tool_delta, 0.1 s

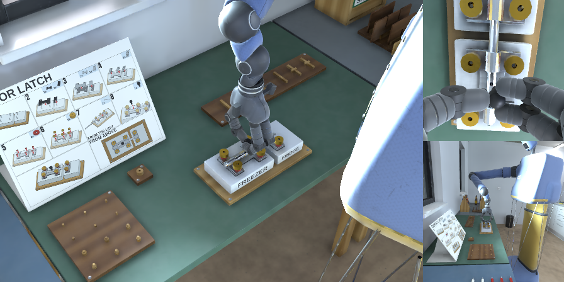R 98 1013 1007, 0 100 -1, 63 -1 -78, 4, tips 0 -15 158, 15 12 160, -15 12 160. Base. Camera 1111, 1 71 71, 100 -1 0

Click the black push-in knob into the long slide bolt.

R500499501500500500496t500508496i500494497m500492496 B500500500
